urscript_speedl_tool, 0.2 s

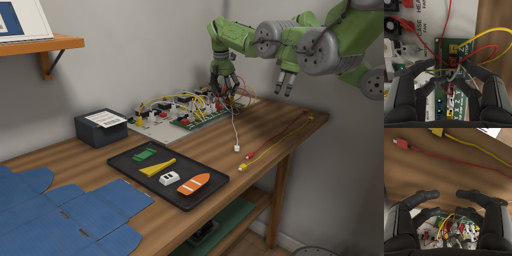R 342 327 1049, -17 99 -1, -36 -7 -93, 27, tips 19 -21 130, 18 22 131, -18 21 131, -18 -21 130. L 132 346 1121, 13 97 20, 76 3 -65, 48, tips 19 32 147, 18 -33 146, -18 -9 143, -18 7 143. Base. Camera 416, 1 41 91, 100 -1 0

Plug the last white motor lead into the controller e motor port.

speedl(in_tool([0.000, 0.000, 0.000, 0.00, 0.00, 0.00]), a=5) # right
rq_move(200) # right
set_thumb([0.000, 0.000, 0.000]) # right
set_index([0.000, 0.000, 0.000]) # right
set_middle([0.000, 0.000, 0.000]) # right
set_ring([0.000, 0.000, 0.000]) # right
speedl(in_tool([-0.002, 0.032, -0.001, 0.00, 0.00, 0.00]), a=5) # left
rq_move(158) # left
set_thumb([0.000, 0.000, 0.000]) # left
set_index([0.000, 0.000, 0.000]) # left
set_middle([0.000, 0.000, 0.000]) # left
set_ring([0.000, 0.000, 0.000]) # left
set_base([0.000, 0.000, 0.00])
